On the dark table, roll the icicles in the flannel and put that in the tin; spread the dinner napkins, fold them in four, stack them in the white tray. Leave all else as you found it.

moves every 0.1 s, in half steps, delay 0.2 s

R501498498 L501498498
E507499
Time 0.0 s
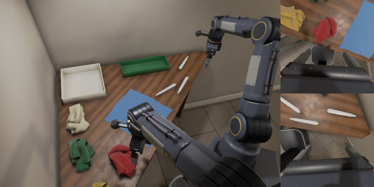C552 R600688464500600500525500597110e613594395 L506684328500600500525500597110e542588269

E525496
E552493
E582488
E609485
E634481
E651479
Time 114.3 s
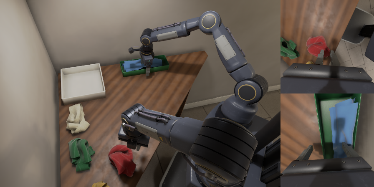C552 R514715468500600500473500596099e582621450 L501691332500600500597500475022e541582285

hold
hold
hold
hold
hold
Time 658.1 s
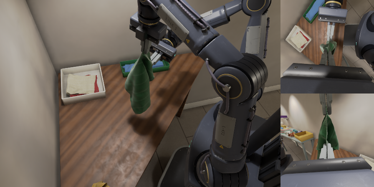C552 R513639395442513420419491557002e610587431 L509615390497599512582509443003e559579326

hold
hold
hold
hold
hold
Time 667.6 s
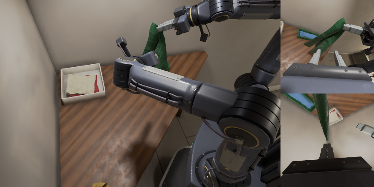C552 R520611419422556528466500406002e644580412 L512626389533549581583444499046e554576298

L499574473522510515500
L500578475522510515500
L500574479524508514500
L503566485527508515500
L507560492528508517500
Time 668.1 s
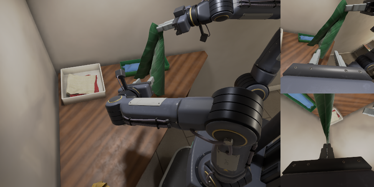C552 R520611419422556528466500406002e644580412 L510647379536533587589459479046e544580303

L508554498528506517500e446532539
L509554500528506517500e441538542
L509552500528506517500e439546538
L509552500528506517500
L510550501528506517500
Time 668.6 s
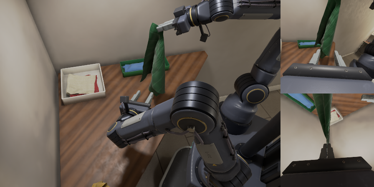C552 R520611419422556528466500406002e644580411 L512663378539515591591480465046e528590313

L508542502524506514500
L507530501517504509500
L504516500510502506500
L504504500
L502500499
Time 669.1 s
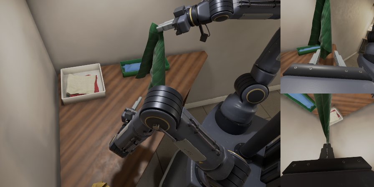C552 R520611419422556528466500406002e644580412 L514674378542501591591498458046e517600318

hold
hold
hold
hold
hold
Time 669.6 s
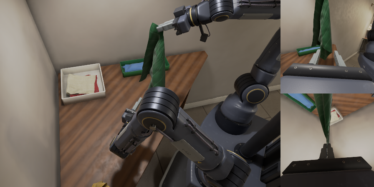C552 R520611419422556528466500406002e644580411 L514675378542500591591500458046e516601318

hold
hold
hold
hold
hold
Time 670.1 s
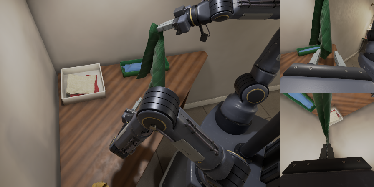C552 R520611419422556528466500406002e644580412 L514675378542500591591500458046e516601318

hold
hold
hold
hold
hold
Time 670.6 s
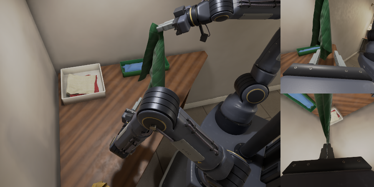C552 R520611419422556528466500406002e644580412 L514675378542500591591500458046e516601318

hold
hold
hold
hold
hold
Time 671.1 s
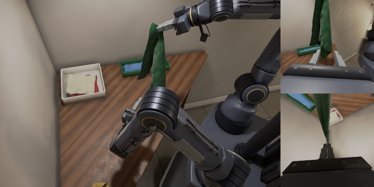C552 R520611419422556528466500406002e644580412 L514675378542500591591500458046e516601318

hold
hold
hold
hold
hold
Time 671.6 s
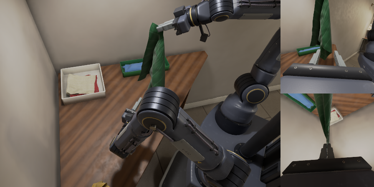C552 R520611419422556528466500406002e644580412 L514675378542500591591500458046e516601318

hold
hold
hold
hold
hold
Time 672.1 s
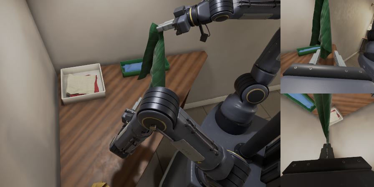C552 R520611419422556528466500406002e644580412 L514675378542500591591500458046e516601318

L493500513500506500500
L485502527500512500500
L477502540498516501500
L474502549498518501500
L474504551498520501500e488534541
L472502552498520501500e488538544
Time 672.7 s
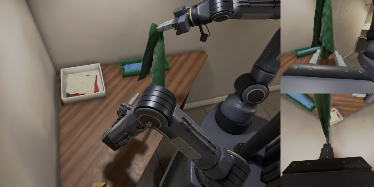C552 R520611419422556528466500406002e644580411 L509675387552501585585500448046e513606324

L473502554498520501500e486544540
L474504551500518500500e484548534
L472504552501518502500e484554534
L473502550499518503500e484556534
L477502540498516501500
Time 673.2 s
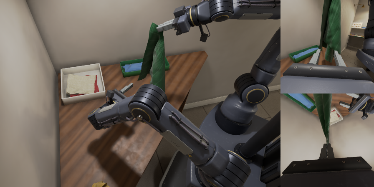C552 R520611419422556528466500406002e644580411 L501677400566502575575500434046e510616333

L484500529500510500500
L491500517500504500500
hold
hold
hold
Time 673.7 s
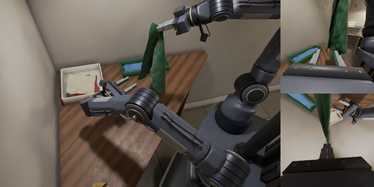C552 R520611419422556528466500406002e644580411 L497677409574503567567500426046e507628339

hold
L507498505
L516498512
L519500514
L519500514
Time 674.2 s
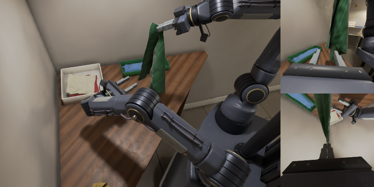C552 R520611419422556528466500406002e644580411 L498677410574503567567500426046e508627339

L520500516
L521500518
L520500516
L520500516
L519498514
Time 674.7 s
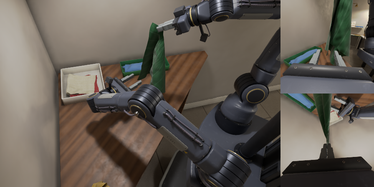C552 R520611419422556528466500406002e644580411 L503678415574503567567500426046e510626341

L518498513
hold
L503500501
hold
hold
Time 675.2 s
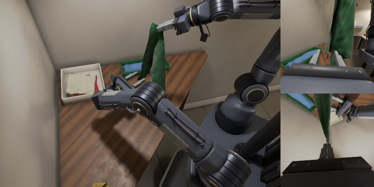C552 R520611419422556528466500406002e644580411 L506678418574503567567500426046e511625343

L502498499500500500496
hold
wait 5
L501498497500500500496
hold
L501498497500500500496
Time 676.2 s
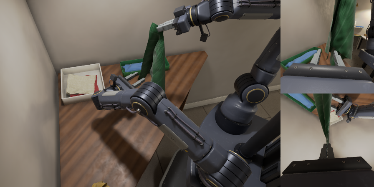C552 R520611420422556528466500406002e644580411 L506678418574503567567500426038e511625343

hold
L502498499500500500496
hold
L502500499501500502496
Le504502507
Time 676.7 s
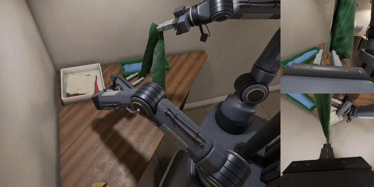C552 R520611419422556528466500406002e644580411 L506678418574503567567499426030e511625343

L502498499500500500496
hold
L502498499500502500496
hold
L501500497500500500496
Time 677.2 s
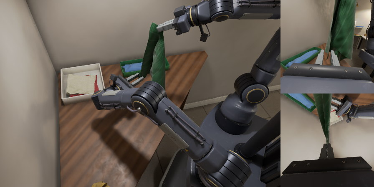C552 R520611420422556528466500406002e644580411 L506678418574504567567500426018e512625344

hold
L502498499500500500496
hold
L502498499500500500497
hold
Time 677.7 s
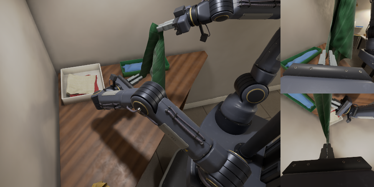C552 R520611419422556528466500406002e644580411 L506678418574504567567500426010e512625344

L501498497500500500497
hold
hold
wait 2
L498488488500496504505
R502500499 L494478473500492512500
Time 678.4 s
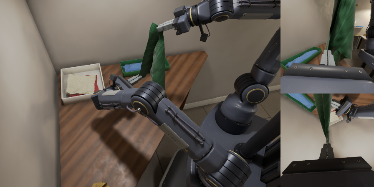C552 R520611420422556528466500406002e644580411 L506678418574504567567499426002e512625344

R503502496502502499500 L487464457495490519500
L483452445493486524500
R501502497499502498500 L480448440494484526500
R502502499 L479448438492484527500e543422453
R502504499500502500500 L478446436492484527500e549426452
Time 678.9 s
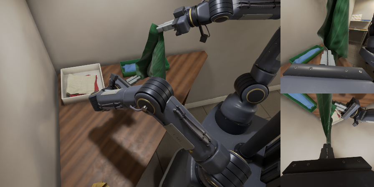C552 R520612419423556529465500406002e644580412 L503671410567515573573507431002e516611337

R502504499500502500500 L482446439492486527500e550432449
R501504497499502498500 L484448447493488529500e549442452
R502506499499502498500 L486452458493492529500
R503510498499502498500 L490460469492498532500
R503514496499502498500 L492466477491504533500
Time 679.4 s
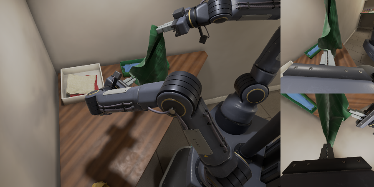C552 R520613419424558530463500407002e643579412 L497655392548537580578524442002e532589320

R503514496498502497500 L494470481491506533500
R503514496498502497500 L495468482491508533500
R503512496499502498500 L496468484491506533500
R503512496499502498500 L496468484491506533500
R503514498499502498500 L495468482492506534500
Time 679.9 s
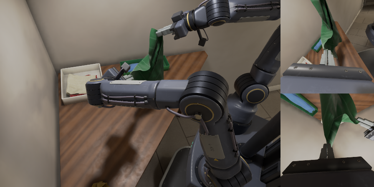C552 R521617419426560530461499408002e642579412 L495646387536557574565541436002e541582314

R503514498499502498500 L496468484492506532500
R503512496496502497500 L496468484492506532500
R503512496 L496468484491506533500e534486483
R501512497499502498500 L496468484491506533500
R503514496499502498500 L496468484491506533500
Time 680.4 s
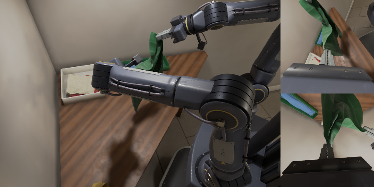C552 R521621418428562530460498408002e641579412 L493638382520571567547553429002e550578308

R502514495498502497500 L494470485491506533500
R503514496 L495468487491506533500
R502512495499502498500 L498470488491508533500
R502512495499502498500 L500474488492510532500
R501514493497502499500 L500480491492510532500
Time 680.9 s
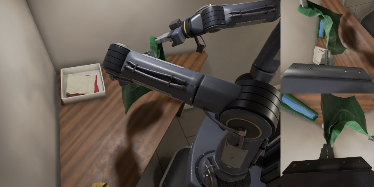C552 R521625418430564531458498409002e639579412 L491629379500580560524558422002e558575300

R501514493497502499500 L499482494492512532500
R501514493499502498500 L499482494491514530500
R501514493499502498500 L499484494491514530500
R501514493499500498500 L502484495491512530500
R500514491498500497500 L502484495491512530500
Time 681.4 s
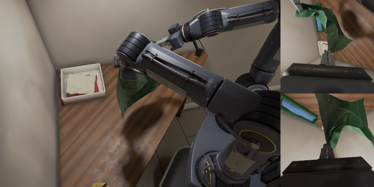C552 R520629416431565531456497410002e637578413 L491624377484582555501556417002e561575295

R500514491 L502482495492514532500
R498514492497502499500 L499484494492514532500
R500512491497502499500 L500484496491512530500
R500514491 L502484495490512531500
R501514493499502498500 L502482495491514533500
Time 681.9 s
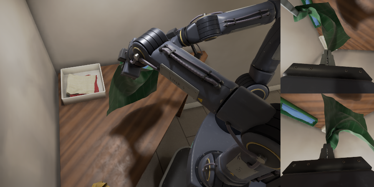C552 R520633414433567530455496411002e634578413 L490620375465578552473544415002e564575287

R501514493 L502484495491514530500
R500512491497502499500 L500484496493512529500
R500514491 L501484497491514530500
R500514491499502498500 L503484496491514530500
R501512493498502497500 L502484495491512530500
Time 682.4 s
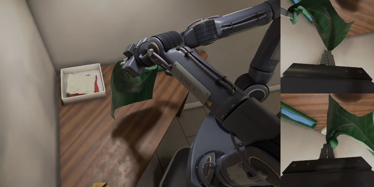C552 R519638412434569530454495411002e631578413 L490616374450570551452526416002e563577279

R500512491 L502484495491512530500
R501512493497500499500 L503484496493512529500
R501510493 L501488497496510521500
R503506496 L501492497496506514500
R501502497 L502494499498502508500
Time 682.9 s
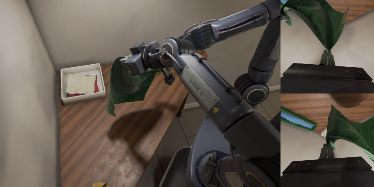C552 R518641410435570530453494412002e629578414 L490612374439559552439506421002e561579273

R502500499500502500500
hold
hold
hold
hold
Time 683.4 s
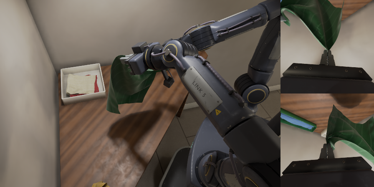C552 R518642410436571530452494412002e628578414 L490611374436556553436500423002e561579272

hold
hold
hold
hold
hold
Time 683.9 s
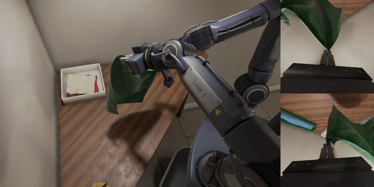C552 R518642410436571530452494412002e628578414 L490611374436556553436500423002e561579272

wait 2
R502498499500500500540
R502498499500500500540
R502498499500500500540
R503498498500500500540
R503498498500500500529
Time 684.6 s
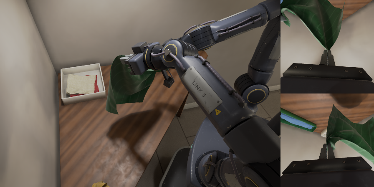C552 R518642410436571530452494412010e628578414 L490611374436556553436500423002e561579272

hold
hold
hold
hold
hold
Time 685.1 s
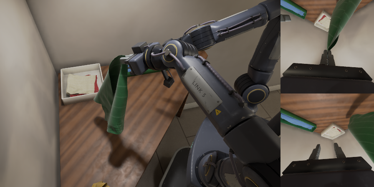C552 R518642410436571530452494412046e628578414 L490611374436556553436500423002e561579272

hold
hold
R503500501
R505500502494502501500
R507498505488504502500
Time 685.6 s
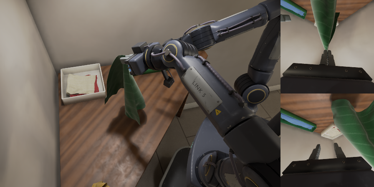C552 R518642410436571530452494412046e628578414 L490611374436556553436500423002e561579272

R514498508480506504500
R518500513472510504500
R518500513468510504500
R517502511468510504500
R514504508468512504500
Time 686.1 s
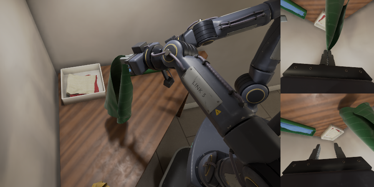C552 R522642412435574519447474419046e634578413 L490611374436556553436500423002e561579272

R511506503468512500500
R507506501469510497500
R506508499469510494500
R506510499468510492500
R505510497467510493500
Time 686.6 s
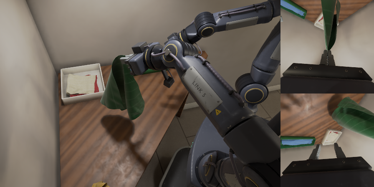C552 R524644414436577504440454435046e637579413 L490611374436556553436500423002e561579272

R503510496467510493500
R503510496468510492500
R502510495469510494500
R504512495468510492500
R504512495468510492500
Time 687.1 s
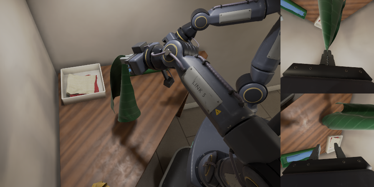C552 R524647413441580485431441458046e634578414 L490611374436556553436500423002e561579272

R504512495468510492500
R503512494467512493500
R503512494469510494500
R503512494469510494500
R502512495467510493500
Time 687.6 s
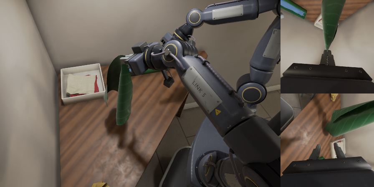C552 R525651412444576467424437485046e630579416 L490611374436556553436500423002e561579272

R502512495467510493500
R503512494468510492500
R502512492468510492500
R501514493469510494500
R501516493469508494500
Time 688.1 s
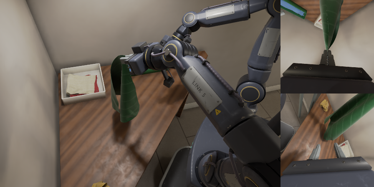C552 R525654411445567450419442511046e625580420 L490611374436556553436500423002e561579272

R500518488467504493500
R499520487467502493500
R498522488466502496500
R497522486466504496500
R497522486467504493500
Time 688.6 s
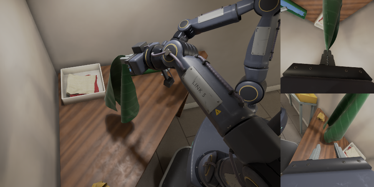C552 R524660408446552434417454532046e618583426 L490611374436556553436500423002e561579272

R497520486467502493500e461526529
R497520486468502495500
R496522484466502496500
R497522483465502494500
R496522484467502493500
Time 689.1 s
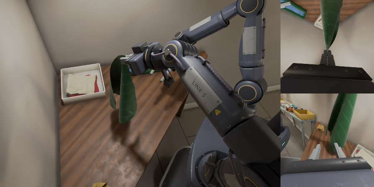C552 R523666404446531422416472547046e608590435 L490611374436556553436500423002e561580272

R496522484468502495500
R496522484468504495500
R497520486469504494500
R498516488477502497500
R500510491483500498500
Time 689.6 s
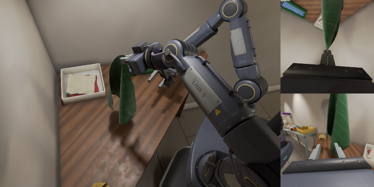C552 R521673400445508417417493555046e599602445 L490611374436556553436500423002e561580272

R500504496
hold
hold
hold
hold
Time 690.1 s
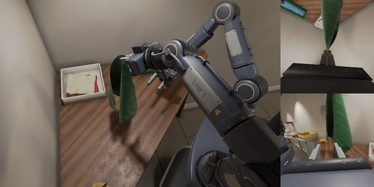C552 R521675399444500417417500556046e595608449 L490611374436556553436500423002e561580272

hold
R501498497
hold
hold
hold
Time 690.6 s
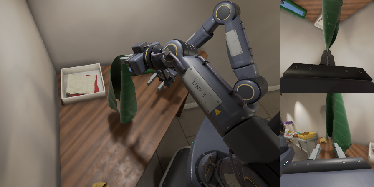C552 R521675399444500417417500556046e595608449 L490611374436556553436500423002e561580272

hold
hold
hold
hold
hold
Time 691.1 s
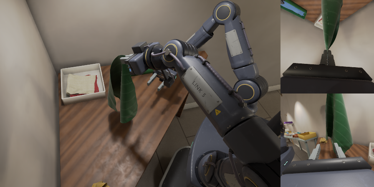C552 R521675399444500417417500556046e595608449 L490611374436556553436500423002e561580272

hold
hold
hold
hold
hold
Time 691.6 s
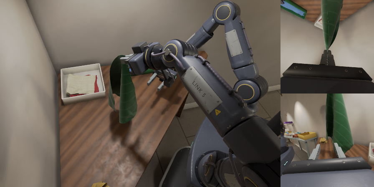C552 R521675399444500417417500556046e595608449 L490611374436556553436500423002e561580272

hold
hold
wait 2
R490500487500498500496
R481502474500494500500
R473504464500490500500
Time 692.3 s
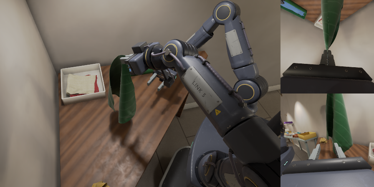C552 R521675399444500417417500556046e595608449 L490611374436556553436500423002e561580272

R471504461500488500496
R468504458500488500500
R468504458500490500496
R467504457500490500500e456514483
R468504458500490500495
